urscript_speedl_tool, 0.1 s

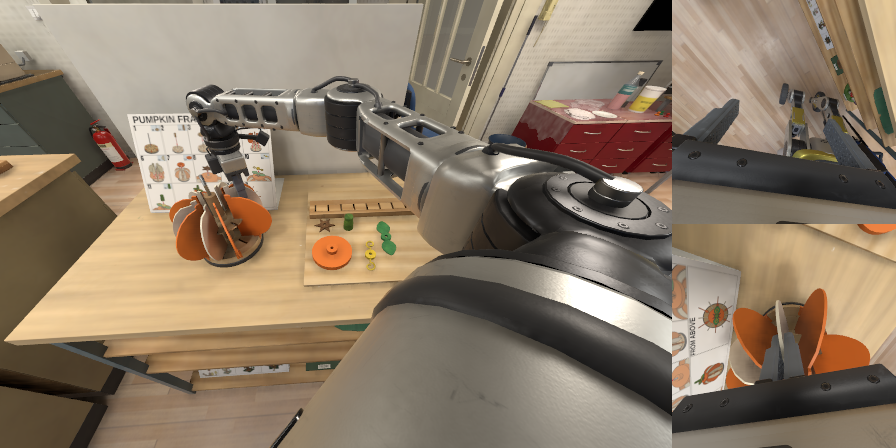R -244 353 466, 0 100 0, 55 0 -83, 3. L -345 206 -106, 0 100 0, 67 0 74, 110. Base. Head -48 45. Camera 508, 0 71 71, 100 0 0

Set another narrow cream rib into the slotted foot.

speedl(in_tool([0.000, -0.002, 0.035, 0.00, 0.00, 0.00]), a=5) # right
rq_move(255) # right
speedl(in_tool([0.000, 0.000, 0.000, 0.00, 0.00, 0.00]), a=5) # left
rq_move(0) # left
set_base([0.000, 0.000, 0.00])
set_head([0.00, 0.00])
